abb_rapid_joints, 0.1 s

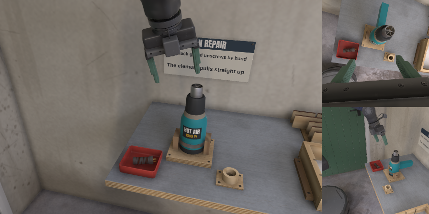R joints 39 33 76 -3 51 145, 476 -434 310, 24 -25 -94, -7 -97 24, 90. Torso joints 471. Camera -99 -324 539, 87 -11 -49, -12 -99 1
MoveAbsJ [39.0,32.9,75.8,-3.3,51.0,144.9], vmax, fine, tool0;
g_MoveTo 89.8;
Set_torso [471.3];

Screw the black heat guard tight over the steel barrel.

Stop;
